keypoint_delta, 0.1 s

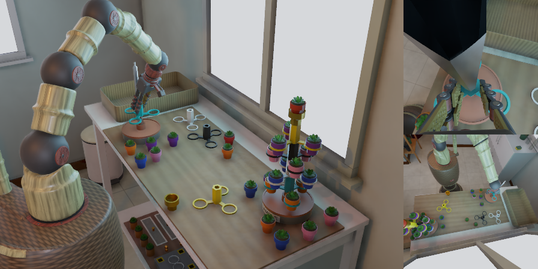R -288 831 1691, -38 87 32, 66 1 75, 29. Base. Camera 992, -1 50 87, 100 2 0

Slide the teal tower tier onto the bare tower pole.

R497522496508500513504500500
